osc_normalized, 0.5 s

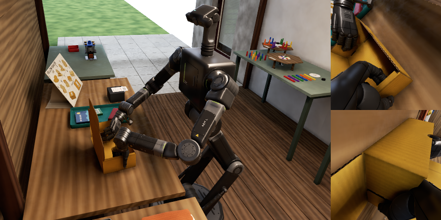R 518 -134 847, 89 -5 -45, -2 99 -15, 0, tips 16 37 124, 27 50 124, 6 49 123, -10 43 56, -22 41 51. L 443 98 828, 3 18 -98, 4 98 18, 12, tips 15 -32 123, 22 -60 123, 6 -59 122, -10 -45 58, -22 -42 51. Base. Camera 656 1136 1728, -33 -81 -48, -94 35 5

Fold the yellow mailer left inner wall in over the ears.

[0.000, -0.002, -0.001, 0.000, 0.000, 0.000, 1.00, 0.000, 0.000, 0.000, 0.000, 0.000, 0.000, 0.000, 0.000, 0.000, 0.000, 0.000, 0.000, 0.000, 0.000, 0.000, 0.000, 0.015, 0.003, 0.000, 0.000, 0.000, 1.00, -0.019, 0.019, 0.012, 0.003, -0.014, 0.005, -0.001, -0.016, 0.011, -0.002, -0.009, 0.009, 0.000, 0.000, 0.000, 0.000, 0.000, 0.000]
